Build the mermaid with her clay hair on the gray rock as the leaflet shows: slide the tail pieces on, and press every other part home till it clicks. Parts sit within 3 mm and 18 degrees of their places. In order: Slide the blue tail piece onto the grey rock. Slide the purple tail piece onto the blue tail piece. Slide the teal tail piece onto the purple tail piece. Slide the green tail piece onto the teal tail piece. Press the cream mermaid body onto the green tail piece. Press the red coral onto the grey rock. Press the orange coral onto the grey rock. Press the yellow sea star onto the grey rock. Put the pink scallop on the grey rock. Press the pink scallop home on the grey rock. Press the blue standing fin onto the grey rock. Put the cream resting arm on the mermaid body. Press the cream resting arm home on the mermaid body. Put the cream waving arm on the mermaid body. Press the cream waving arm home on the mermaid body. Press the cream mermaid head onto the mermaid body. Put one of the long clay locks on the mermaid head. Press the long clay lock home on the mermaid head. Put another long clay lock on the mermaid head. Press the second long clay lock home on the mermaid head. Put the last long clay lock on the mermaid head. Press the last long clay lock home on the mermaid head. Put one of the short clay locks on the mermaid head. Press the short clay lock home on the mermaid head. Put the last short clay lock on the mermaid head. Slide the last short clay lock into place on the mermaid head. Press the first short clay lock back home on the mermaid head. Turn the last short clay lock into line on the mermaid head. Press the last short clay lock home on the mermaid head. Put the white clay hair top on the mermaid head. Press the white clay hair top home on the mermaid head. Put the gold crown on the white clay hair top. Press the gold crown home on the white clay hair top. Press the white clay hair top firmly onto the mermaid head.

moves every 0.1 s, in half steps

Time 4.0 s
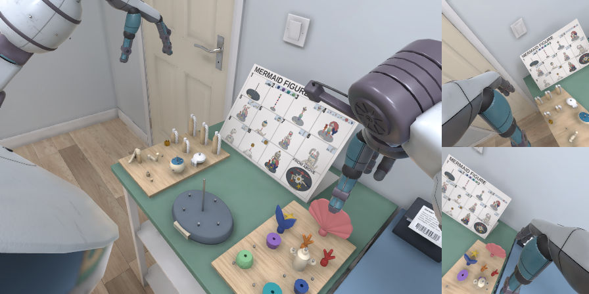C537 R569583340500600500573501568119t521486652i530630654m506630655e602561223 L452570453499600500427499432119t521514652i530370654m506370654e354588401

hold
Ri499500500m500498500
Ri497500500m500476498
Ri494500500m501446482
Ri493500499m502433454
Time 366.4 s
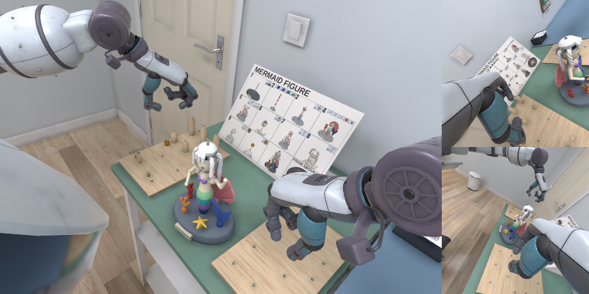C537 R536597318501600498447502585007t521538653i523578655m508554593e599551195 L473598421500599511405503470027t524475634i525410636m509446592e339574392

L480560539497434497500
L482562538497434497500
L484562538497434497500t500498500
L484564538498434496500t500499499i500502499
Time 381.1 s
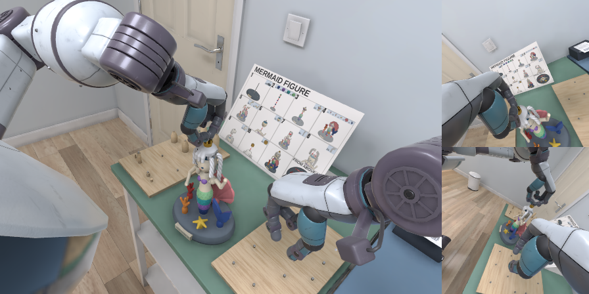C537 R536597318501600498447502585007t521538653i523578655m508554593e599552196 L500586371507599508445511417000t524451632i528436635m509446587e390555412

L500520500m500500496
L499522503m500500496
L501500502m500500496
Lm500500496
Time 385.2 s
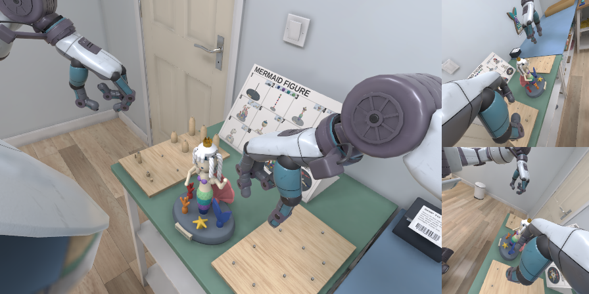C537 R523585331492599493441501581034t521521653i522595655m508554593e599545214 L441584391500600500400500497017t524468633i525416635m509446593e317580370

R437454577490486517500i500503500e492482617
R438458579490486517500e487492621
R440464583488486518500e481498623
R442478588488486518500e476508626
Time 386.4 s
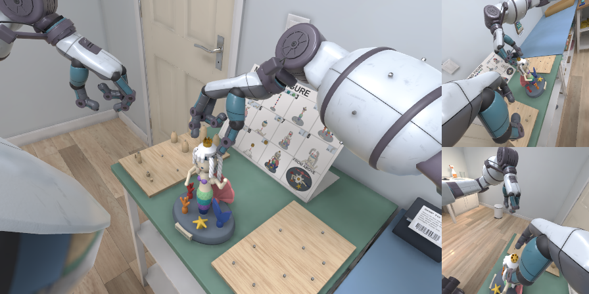C537 R501586371472592472425498566036t521519653i522597655m508554593e588552272 L441584391500600500400500497017t524468633i525416635m509446593e317580370

R501504502
hold
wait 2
R502508499
R499516498
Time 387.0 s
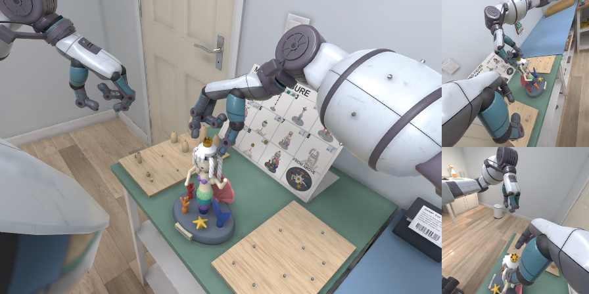C537 R501586371472592472425498567036t521519653i522597655m508554593e589553272 L441584391500600500400500497017t524468633i525416635m509446593e317580370

R499520498
R500518500
hold
R500504500
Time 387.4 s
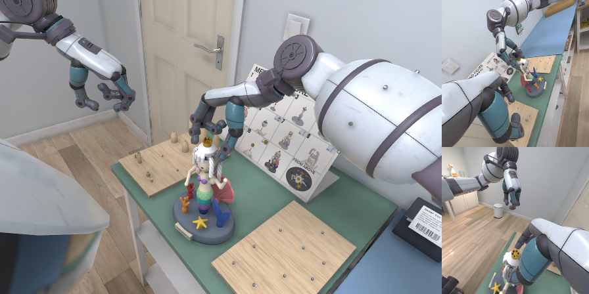C537 R501590371472592472425498567036t521519653i522597655m508554593e589555272 L441584391500600500400500497017t524468633i525416635m509446593e317580370

hold
hold
Rt500505500i500497500
Rt500506500i500495500
hold
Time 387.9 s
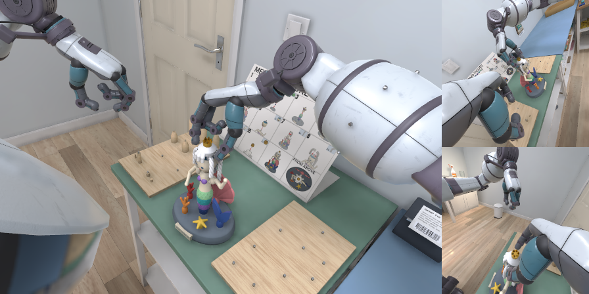C537 R501590371472592472425497567030t521523653i522594655m508554593e589555271 L441584391500600500400500497017t524468633i525416635m509446593e317580370

Rt500504500i500495500
Rt500504500i500495500
Ri500495500
Rt500504500i500495500
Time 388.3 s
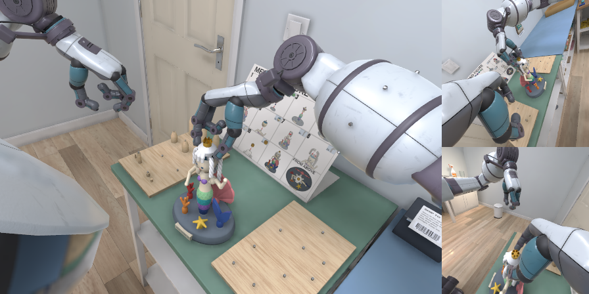C537 R501590371472592472425498567024t521527653i522589655m508554593e589555271 L441584391500600500400500497017t524468633i525416635m509446593e317580370

Rt500499500i501495500
Ri501495500
Rt500503499i500497499m500500499
Rt501511498i501493498m500500497
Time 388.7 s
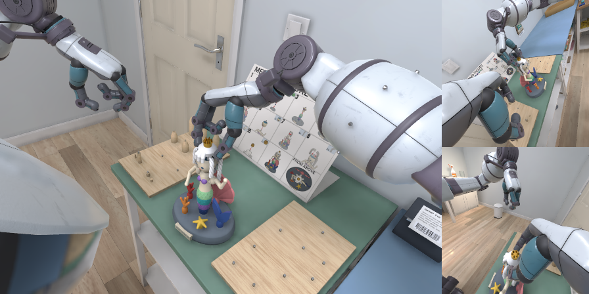C537 R501590371472592472425498567023t521526653i523586655m508554593e589555272 L441584391500600500400500497017t524468633i525416635m509446593e317580370

Rt501516497i501489497m500499496
Rt502516497i502488497m500500496
Rm500500496
Ri502487497m500500496
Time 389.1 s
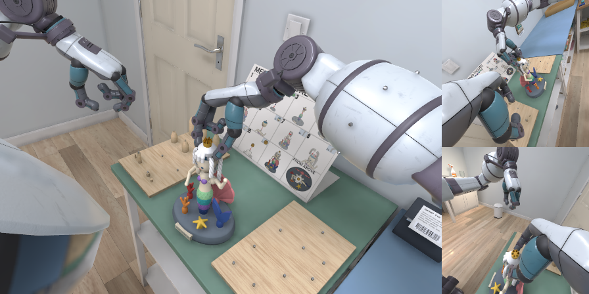C537 R501590371472592472425498567021t521529653i523585654m508554587e589555271 L441584391500600500400500497017t524468633i525416635m509446593e317580370

Rm500500496
Rm500500496
R500498500500498500500
R500498500500496500500m501500496
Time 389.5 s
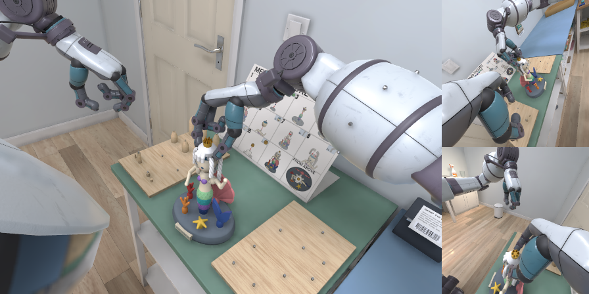C537 R501590371473592472425498566021t521529653i523585654m508554583e589556272 L441584391500600500400500497017t524468633i525416635m509446593e317580370

R498500501500494500500e495496509
R498500501500492500500
R498498501499492498500m500501498
R498498501499492498500
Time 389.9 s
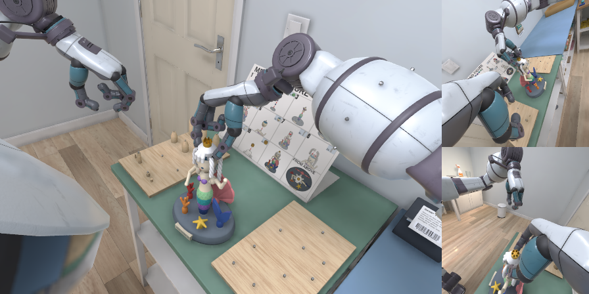C537 R501590371475592471421498562021t522529653i523585654m509555580e588555273 L441584391500600500400500497017t524468633i525416635m509446593e317580370

R500498500500494500500
hold
hold
hold
hold
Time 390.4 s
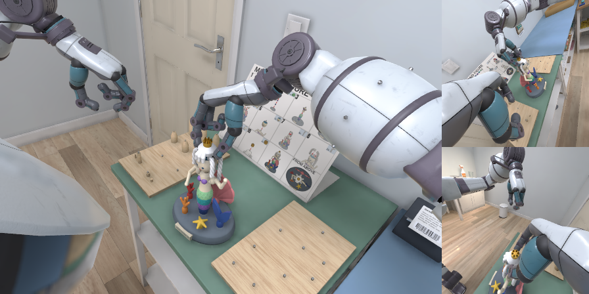C537 R501590371475592470420498560021t522529653i523585654m509555579e588556274 L441584391500600500400500497017t524468633i525416635m509446593e317580370

Rt500507499i501494499
Rt500501500i500500501
R500496500t500499500i500501500
R500494500
R499490498t500499500i500500499
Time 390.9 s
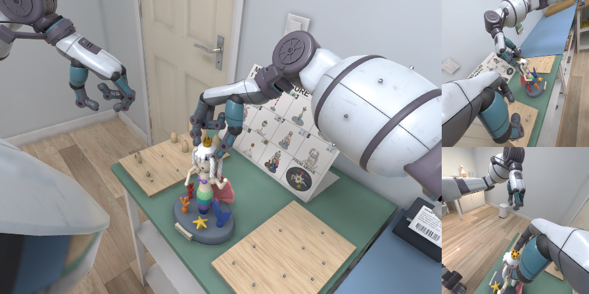C537 R501589371475592470420498560024t522527653i522587655m509555579e588556274 L441584391500600500400500497017t524468633i525416635m509446593e317580370

R498484494t500499500i500501500
R497472482t500495500i499505500m500500501
R497462468i499506500m500499506e505474481
R501448456i499505500m500498509e512468462
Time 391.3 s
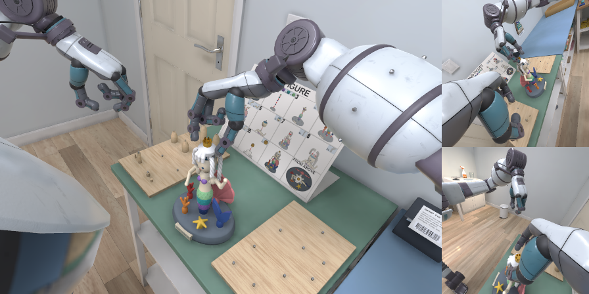C537 R501583367475592470420498560030t522523653i522592654m509554583e588553272 L441584392500600500400500497017t524468633i525416635m509446593e317580370

R505442446m500499509e512466458
R510444441m499500507e515476454
R512450442i500501500m499501505e515482454
R512458451e511480460
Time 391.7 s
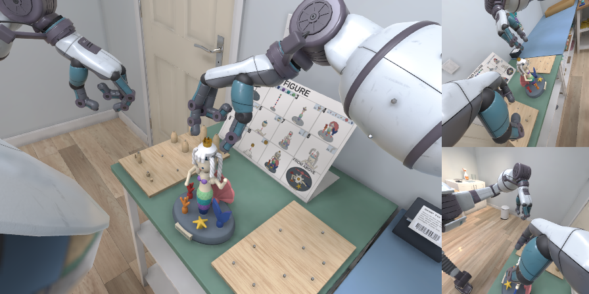C537 R502571355475592471420498561032t522522653i522594654m508554592e591547262 L441584391500600500400500497017t524468633i525416635m509446593e317580370

R509470461e508484468
R505480476e505496482
R503488488e502496490
R502494495e499496498
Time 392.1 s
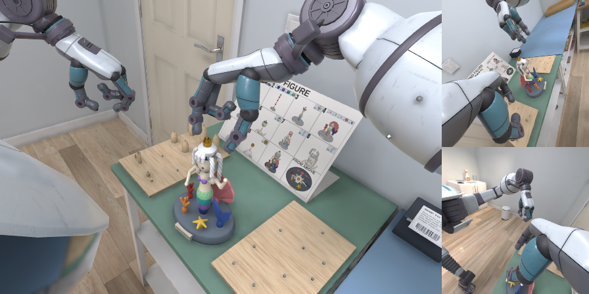C537 R503568350475592470420498560032t522522653i522595655m508554592e593545257 L441584391500600500400500497017t524468633i525416635m509446593e317580370

Re500500500
L500500500
hold
hold
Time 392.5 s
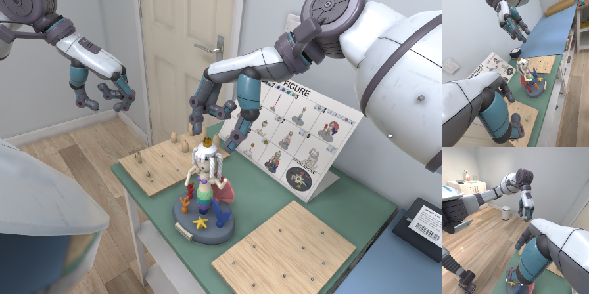C537 R503567350475592470420498560032t522522653i522595655m508554592e593545257 L441584391500600500400500497017t524468633i525416635m509446593e317580370

hold
hold
hold
hold
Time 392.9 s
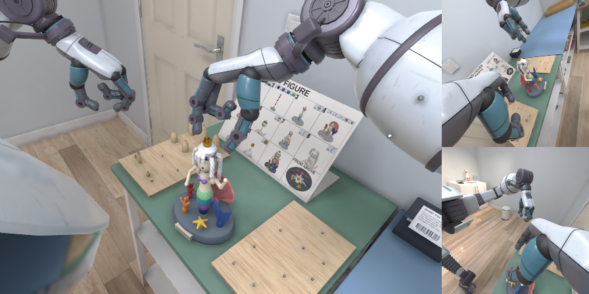C537 R503567350475592470420498560032t522522653i522595655m508554592e593545257 L441584391500600500400500497017t524468633i525416635m509446593e317580370

hold
hold
hold
hold
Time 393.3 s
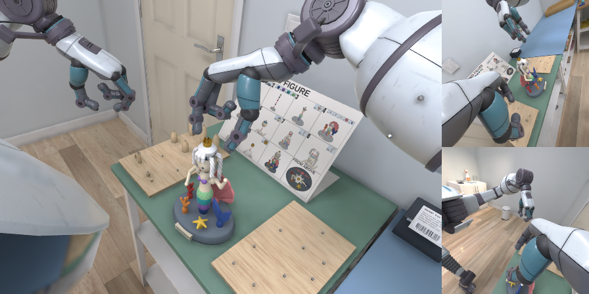C537 R503567350475592470420498560032t522522653i522595655m508554592e593545257 L441584391500600500400500497017t524468633i525416635m509446593e317580370

done
